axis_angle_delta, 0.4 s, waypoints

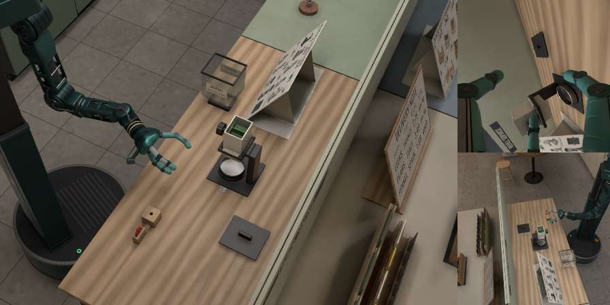R 255 -490 188, 35 -85 -39, 59 52 -62, 114, tips 0 -65 153, 56 33 152, -56 33 152. Base. Camera -348 -1371 1733, 40 42 -81, 77 -64 5

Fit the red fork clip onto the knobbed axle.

position: -13.0 -3.2 -5.3; rotation: 0.98 0.08 -0.18 18.0; gripper: 11.4; thumb: 0.0 0.0 0.0; index: 0.1 0.0 0.0; middle: -0.1 0.0 0.0
base: 0.0 0.0 0.0
